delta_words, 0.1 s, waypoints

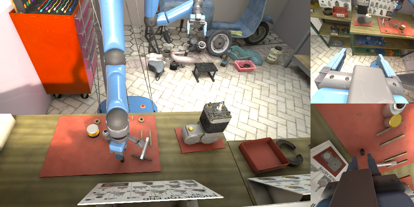R -85 720 386, 1 100 -1, 20 0 98, 32. L 300 525 1114, -3 54 -84, -100 0 4, 94. Base. Camera 803, 6 72 69, 100 -8 0

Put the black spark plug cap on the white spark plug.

R down 3 tipaway 0 L right 1 B500500500
